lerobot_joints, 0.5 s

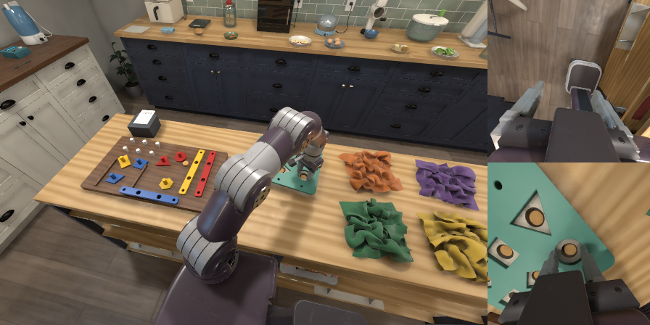R joints 121 46 21 69 -2 40 12, -201 -621 52, -5 -5 -100, -75 67 1, 44. L joints 10 0 15 129 0 36 -10, 315 231 187, 0 0 -100, 0 -100 0, 94. Torso joints 722. Base. Head -78 51. Camera -45 -76 752, 13 -61 -78, -98 -21 0
{"right_j1.pos": 120.7, "right_j2.pos": 46.1, "right_j3.pos": 20.8, "right_j4.pos": 68.9, "right_j5.pos": -1.7, "right_j6.pos": 40.0, "right_j7.pos": 12.4, "right_grip.pos": 47, "left_j1.pos": 9.7, "left_j2.pos": -0.2, "left_j3.pos": 14.8, "left_j4.pos": 129.5, "left_j5.pos": 0.1, "left_j6.pos": 36.0, "left_j7.pos": -9.7, "left_grip.pos": 100, "t1.pos": 721.9, "forward.pos": 0.0, "left.pos": 0.0, "turn_left.pos": 0.0, "pan.pos": -78.1, "tilt.pos": 51.3}

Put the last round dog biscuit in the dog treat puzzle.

{"right_j1.pos": 117.1, "right_j2.pos": 36.5, "right_j3.pos": 21.8, "right_j4.pos": 76.2, "right_j5.pos": -1.1, "right_j6.pos": 41.3, "right_j7.pos": 6.9, "right_grip.pos": 47, "left_j1.pos": 9.7, "left_j2.pos": -0.1, "left_j3.pos": 14.8, "left_j4.pos": 129.5, "left_j5.pos": 0.1, "left_j6.pos": 36.0, "left_j7.pos": -9.7, "left_grip.pos": 100, "t1.pos": 721.9, "forward.pos": 0.3, "left.pos": 0.0, "turn_left.pos": 0.0, "pan.pos": -78.0, "tilt.pos": 51.3}
